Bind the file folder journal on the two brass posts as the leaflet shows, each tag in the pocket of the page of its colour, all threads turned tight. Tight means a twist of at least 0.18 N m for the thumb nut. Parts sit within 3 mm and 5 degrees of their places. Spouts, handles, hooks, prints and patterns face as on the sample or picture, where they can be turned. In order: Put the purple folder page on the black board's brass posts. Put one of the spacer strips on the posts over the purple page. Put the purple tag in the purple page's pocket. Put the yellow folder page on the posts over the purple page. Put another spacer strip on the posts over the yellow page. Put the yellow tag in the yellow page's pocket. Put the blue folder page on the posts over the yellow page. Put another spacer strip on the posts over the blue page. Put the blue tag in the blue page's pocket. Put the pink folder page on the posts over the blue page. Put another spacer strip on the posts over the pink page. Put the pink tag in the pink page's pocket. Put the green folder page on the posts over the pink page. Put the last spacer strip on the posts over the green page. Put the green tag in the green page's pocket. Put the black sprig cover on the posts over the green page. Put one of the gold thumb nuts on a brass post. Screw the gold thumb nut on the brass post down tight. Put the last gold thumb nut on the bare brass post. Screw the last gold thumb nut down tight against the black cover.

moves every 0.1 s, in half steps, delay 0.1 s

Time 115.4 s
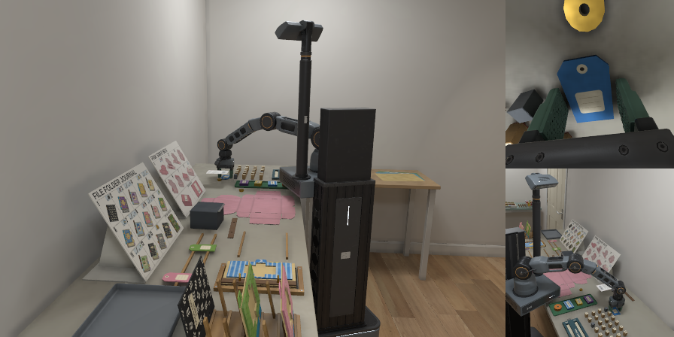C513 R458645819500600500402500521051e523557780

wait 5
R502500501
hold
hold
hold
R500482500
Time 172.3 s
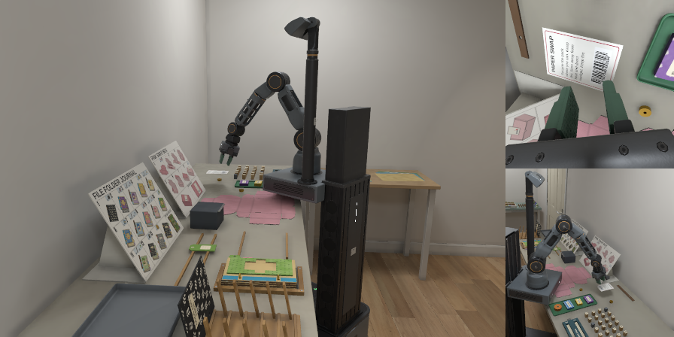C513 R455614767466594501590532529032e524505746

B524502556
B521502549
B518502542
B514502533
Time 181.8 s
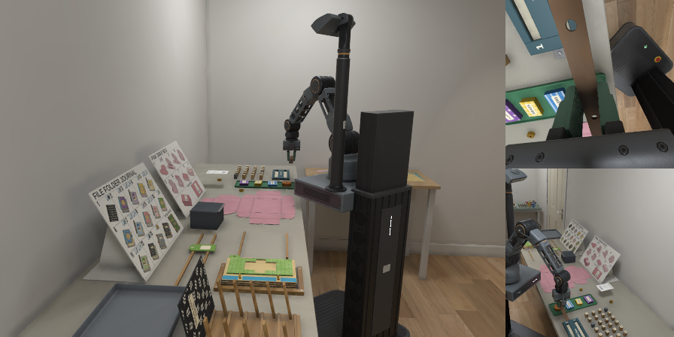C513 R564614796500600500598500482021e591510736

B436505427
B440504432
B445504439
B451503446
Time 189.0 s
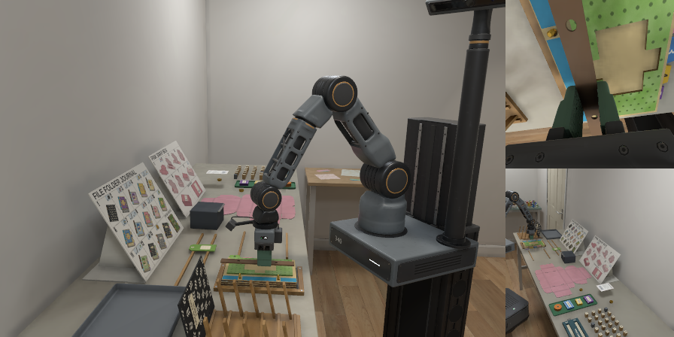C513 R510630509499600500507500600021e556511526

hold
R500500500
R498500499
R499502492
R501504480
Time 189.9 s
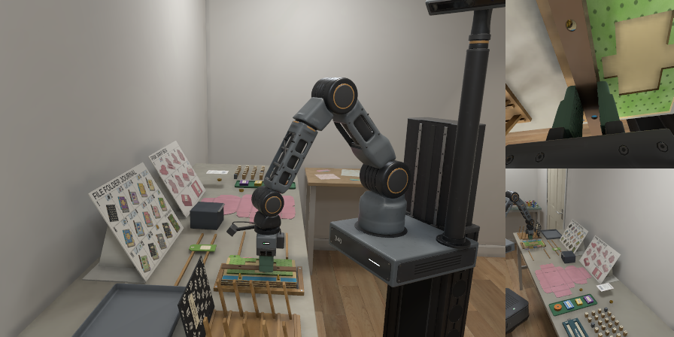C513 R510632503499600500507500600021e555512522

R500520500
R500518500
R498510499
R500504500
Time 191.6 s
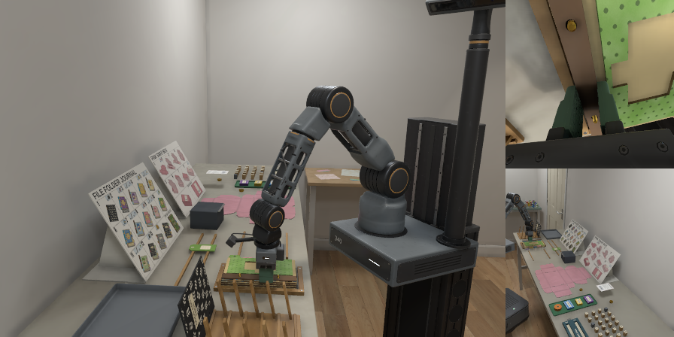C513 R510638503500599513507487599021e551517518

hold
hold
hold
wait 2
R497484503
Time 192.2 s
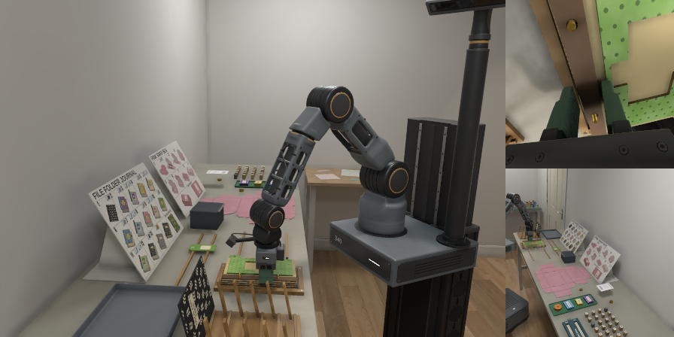C513 R510638503500599513507487599030e551517517

R491468511498498499531
R472464537497498500500
R450474563496498499500
R436482577496498499500
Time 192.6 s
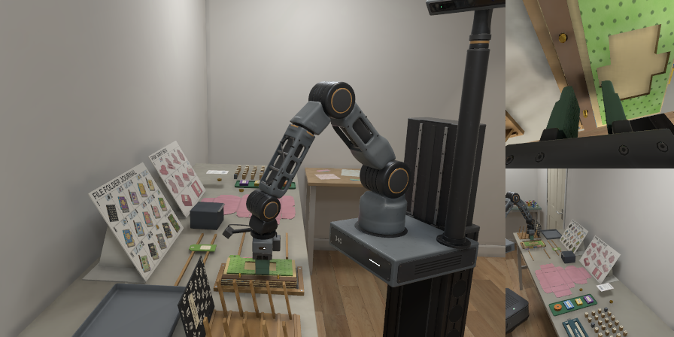C513 R504631510501599511505489599030e552514523

R435488581496496499500
R435492581496496502500
R435496581496496502500
R435498581496496499500
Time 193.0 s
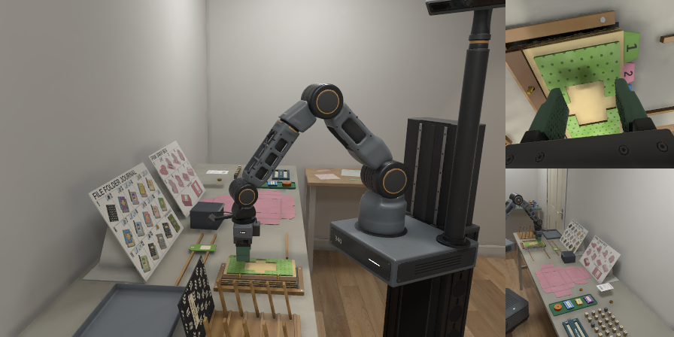C513 R490629527500600508503492600061e546517533

R435498581496496499500
R432500581496496502500
R433504580496498502500
R434506583496498502500
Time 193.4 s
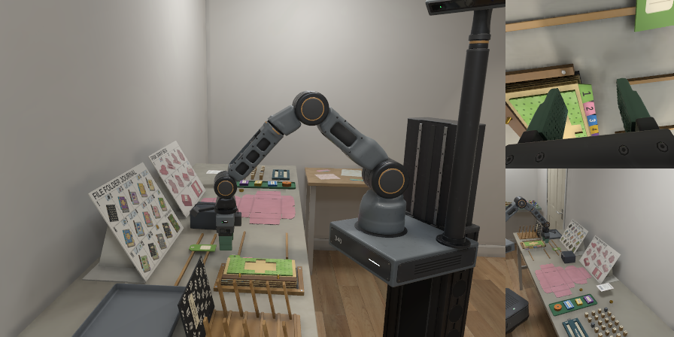C513 R476629545500600504500496600061e540524543

R435508581496496499500
R436510580496496499500
R439512574496496502500
R451510558
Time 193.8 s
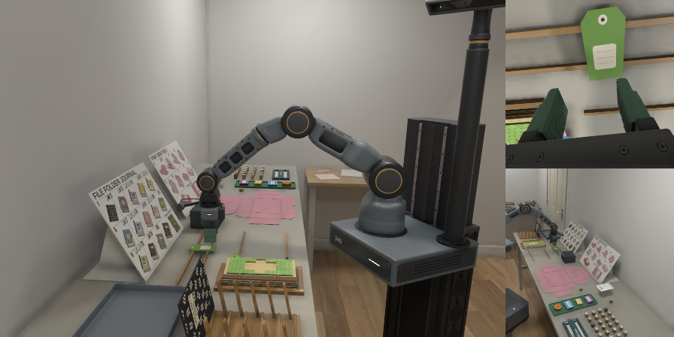C513 R462631562501600500497500600061e532535552

R468506541499498502500
R483502520
hold
hold
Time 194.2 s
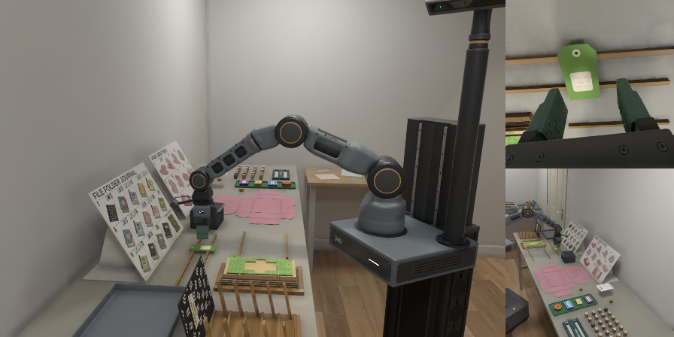C513 R458632567500600500496500600061e530540555

hold
R499510494500504500500
R500524487500508500500
R502538486500510500500
R502544486500508500500
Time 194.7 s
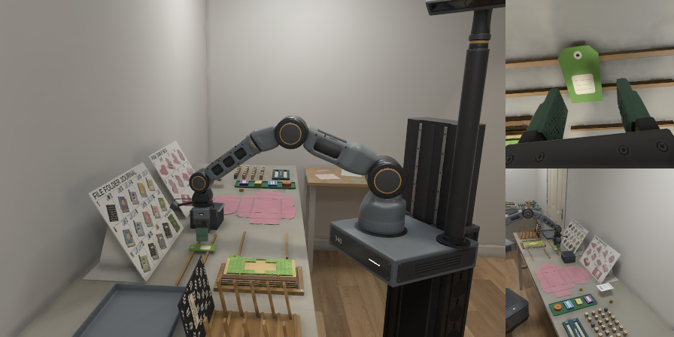C513 R458636566500600500500500600061e529542554

R499540492500506500500
R500528497
R500516500
hold
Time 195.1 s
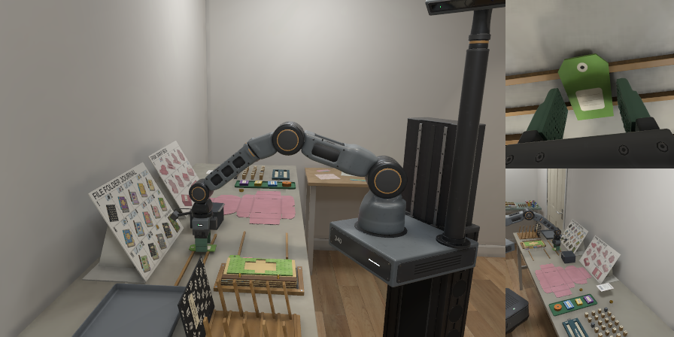C513 R458643564500600500504500600061e528546554

R500500500
R500500500500500500480
hold
hold
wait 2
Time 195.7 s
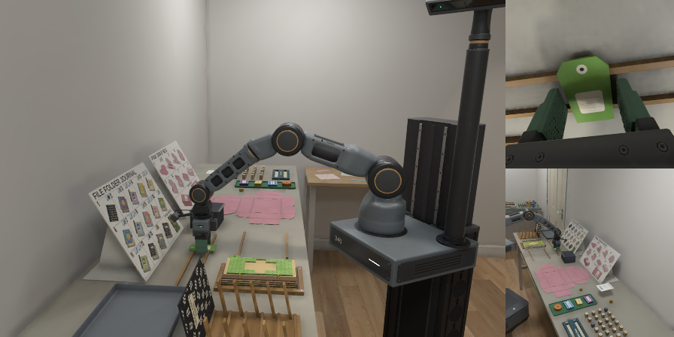C513 R458643564500600500504500600055e528546554

hold
hold
hold
R500484500
R505466497
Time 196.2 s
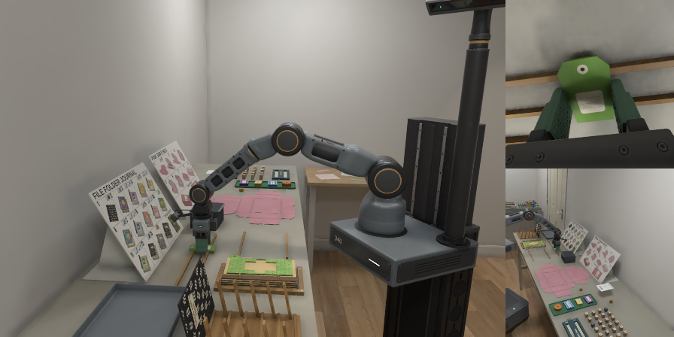C513 R458643564500600500504500600049e528546554

R524452478
R546450457
R562454445
R570462438
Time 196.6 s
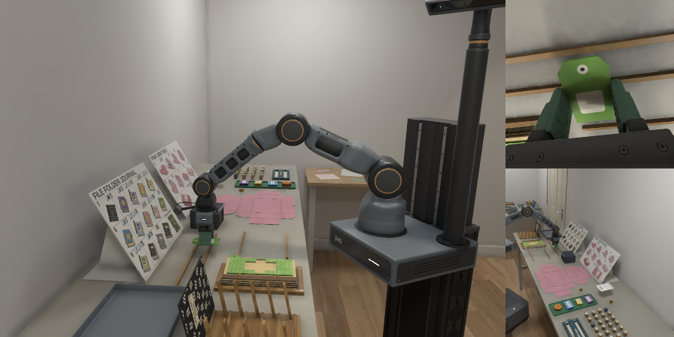C513 R464633558500600500504500600049e534532550

R574474436500502500500
R576482433
R575492432
R575498432500502497500
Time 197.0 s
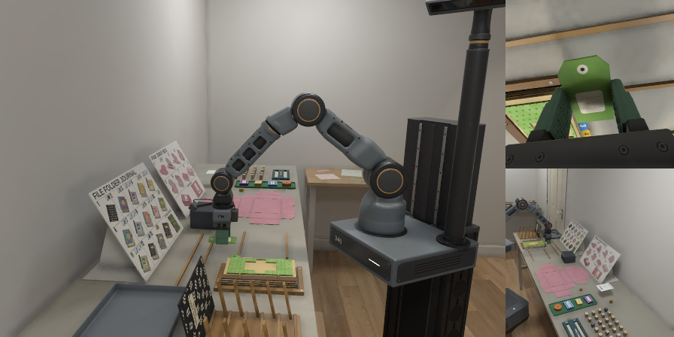C513 R480628545499600500504500600049e544519543

R576504431
R575506432
R575510435
R568512440
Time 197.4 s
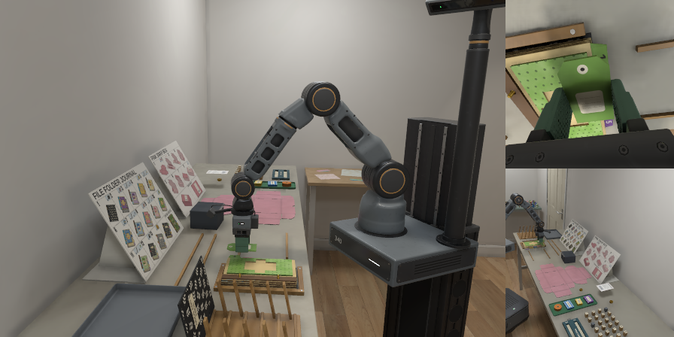C513 R496629530500600500505500600049e551513536

R552510453500502500500
R534506468
R517504486
R507502495
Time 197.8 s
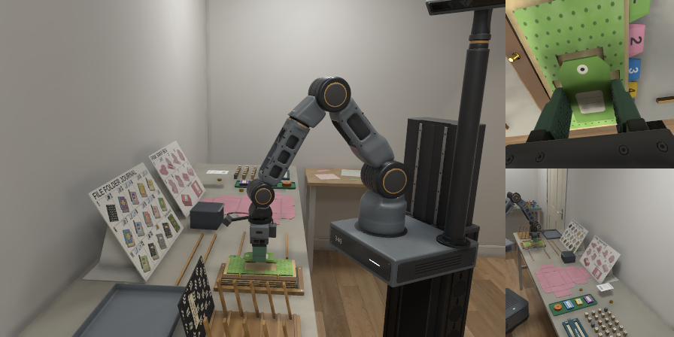C513 R506631521500600501506499600049e554511532

hold
hold
R497514500
R497528500
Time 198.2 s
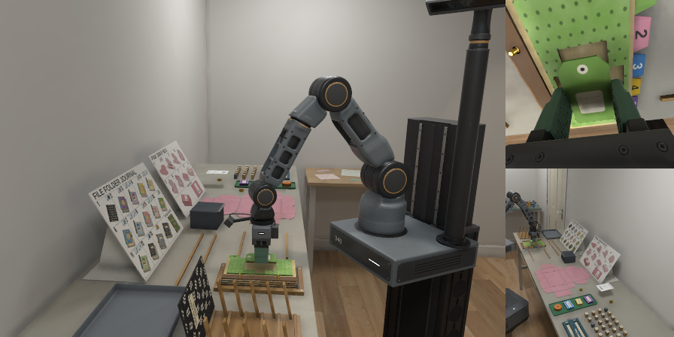C513 R507632521500600500506500600049e553512532

R497530500
R499524502
hold
R500504500
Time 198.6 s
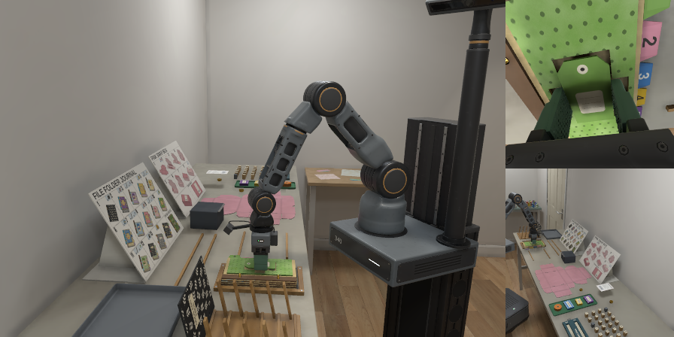C513 R506637521500600500506500600049e549515531

hold
hold
R500500500500500500511
hold
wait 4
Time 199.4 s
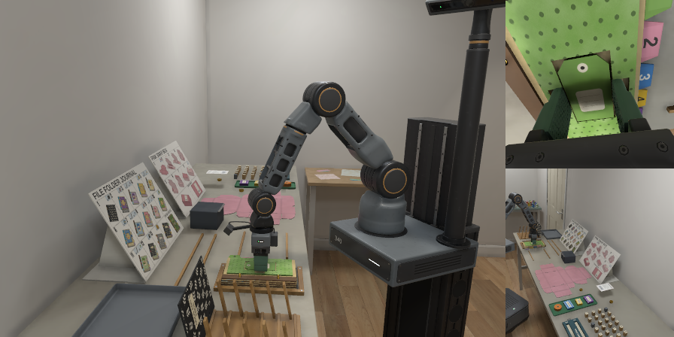C513 R506637521500600500506500600060e549515531

hold
hold
R497480500500498500500
R490458499497492500464
R469436503494476498500
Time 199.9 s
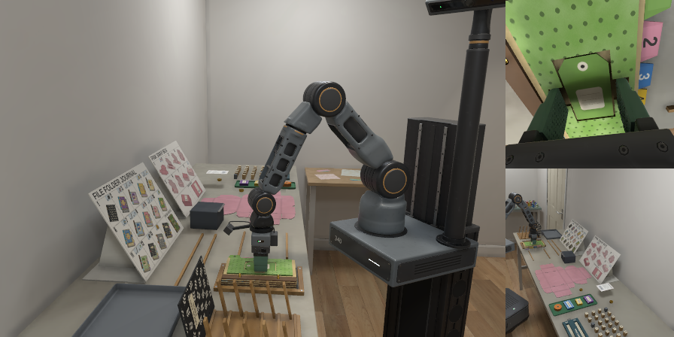C513 R506634521500600500505500600060e552512532

R449424505493458496500
R436416504493448496500
R432414503491444495500
R431414505491444495500
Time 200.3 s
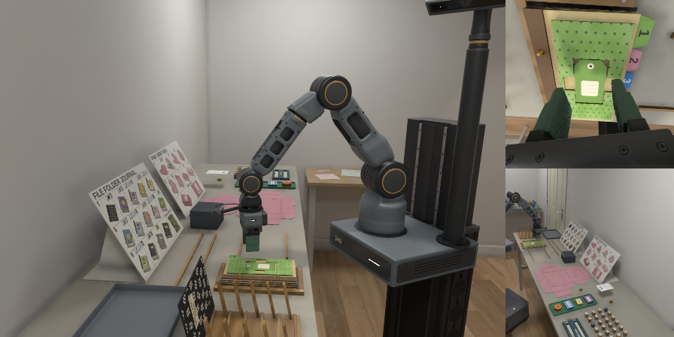C513 R495618521503600495474505596041e555510535

R431418505490444497500
R431418505490444497500
R436420504491448495500
R449438505493458496500
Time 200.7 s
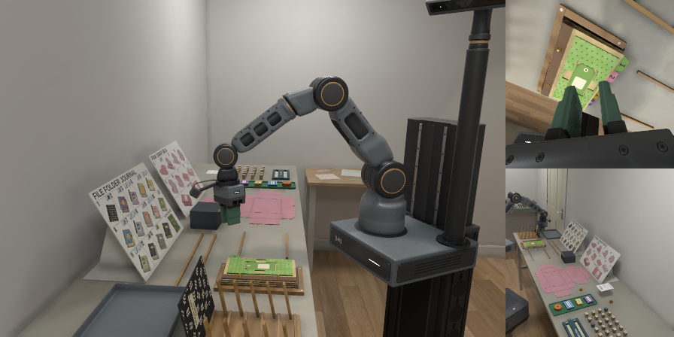C513 R481599522509599491438513577024e551513537

R466458503496472499500
R483480502498486499500
hold
hold
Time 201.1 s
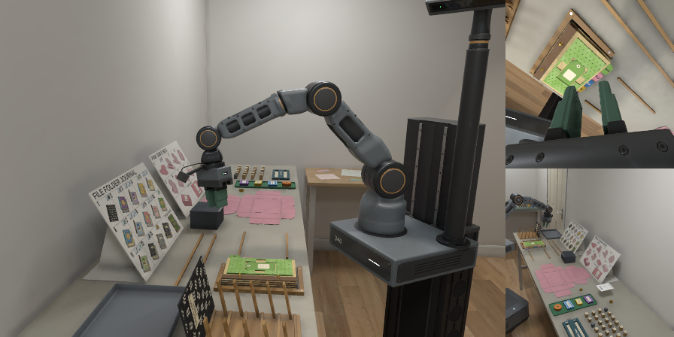C513 R474592523512599490425516564024e548515537

hold
R500500500 B500500501
B500500511
B500500529
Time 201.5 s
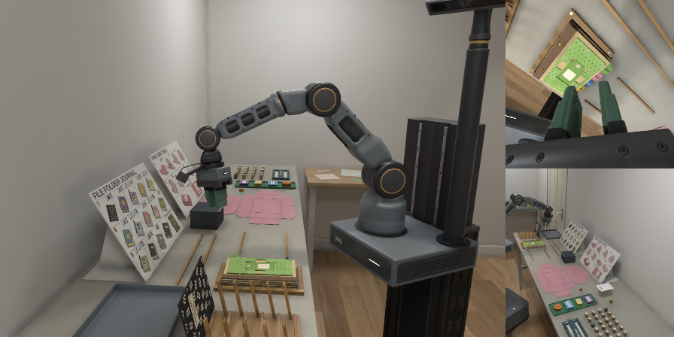C513 R475592522512599490425516564024e548515537

R501500498 B499500545
R501500496 B499500549
B499500539
B500500520
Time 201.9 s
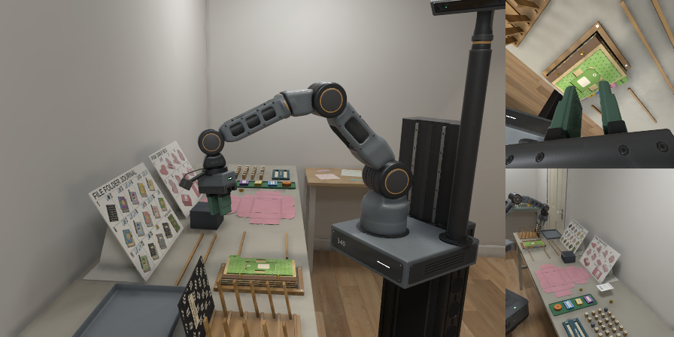C513 R480592504514599492417516554024e551515528

B506500512
R500500503 B518500522
B530501541
R498502494500498500500 B537502552
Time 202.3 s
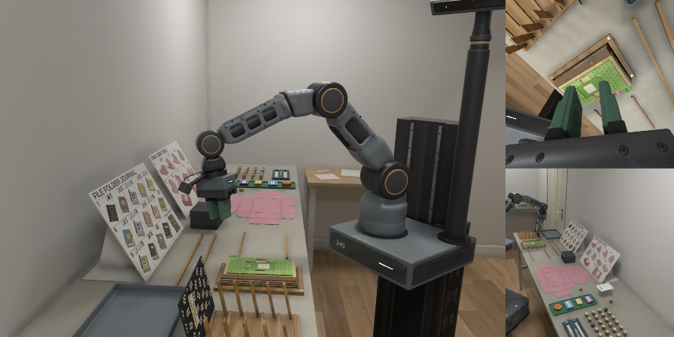C513 R478592491514599492414516548024e547515520

B536502551
B529501539
B515500520
R500498504
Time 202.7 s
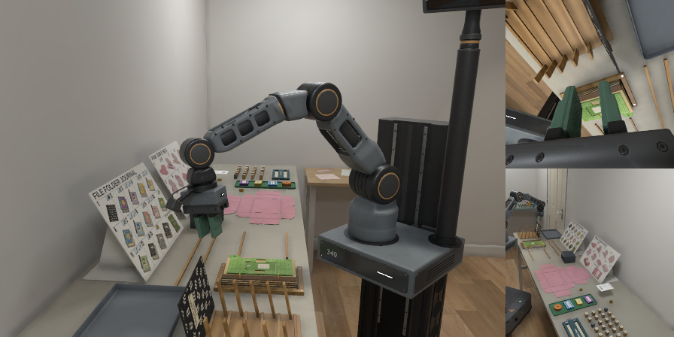C513 R475592467515599495408516536024e541515505

hold
R499500503
hold
R500500500500502500500
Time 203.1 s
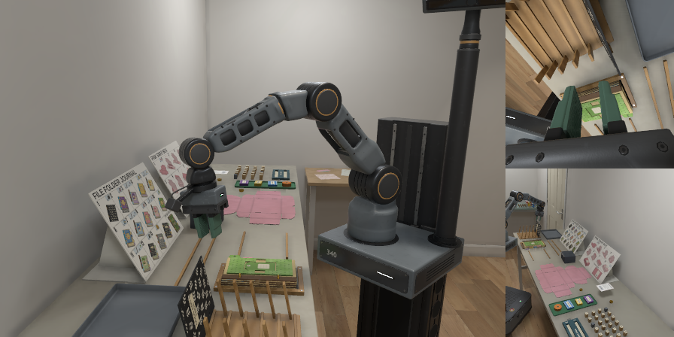C513 R475592468515599494408516537024e541515505

hold
hold
hold
hold
R494504499500494500500
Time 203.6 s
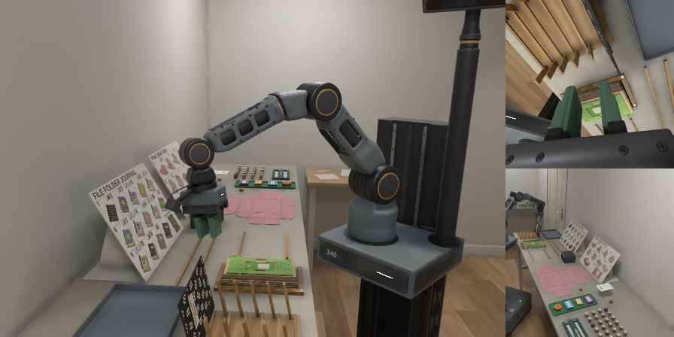C513 R475592468515599494409516537024e541515506

R487512494499488498500
R478520490500480496500
R471526487499474494500
R468530487499470494500
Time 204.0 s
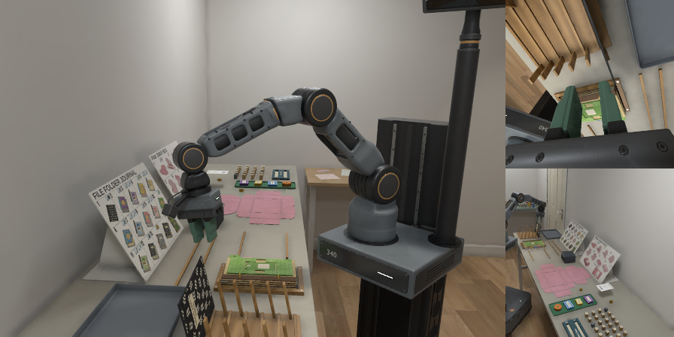C513 R471595467518598496405519524024e535521503

R468530487498472497500
R475522490499478498500
R482514494499484498500
R492508498
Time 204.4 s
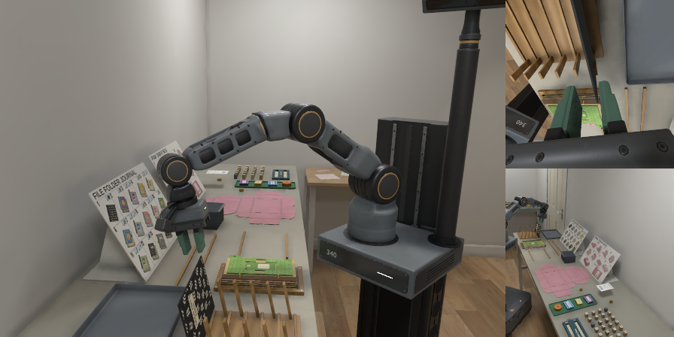C513 R466600464521598498403521508024e529529500

hold
hold
hold
R508516502
R514534503501500502500
